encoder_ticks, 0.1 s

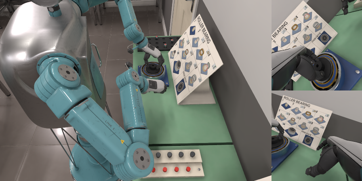R joints 48 43 -73 141 15 -86 103, 371 -78 976, 8 41 -91, 99 -17 1, 50, tips 15 3 124, 15 91 125, 6 44 74. L joints 94 45 -119 127 30 -58 86, 419 139 933, 0 0 -100, -94 33 0, 37, tips 15 -22 124, 21 -73 125, 4 -76 125. Torso joints 363. Base. Camera 209 -642 1637, 9 66 -75, 98 -18 -4
2593,2540,1223,3655,2222,1066,3215,50,15,3,124,15,91,125,6,44,74,3115,2565,696,3492,2389,1389,3025,37,15,-22,124,21,-73,125,4,-76,125,363,0,0,2048

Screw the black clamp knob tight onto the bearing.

2593,2541,1222,3654,2222,1067,3215,49,15,3,124,15,91,125,6,44,75,3066,2489,754,3493,2410,1155,3246,52,15,-12,124,21,-80,125,4,-78,126,363,0,0,2048
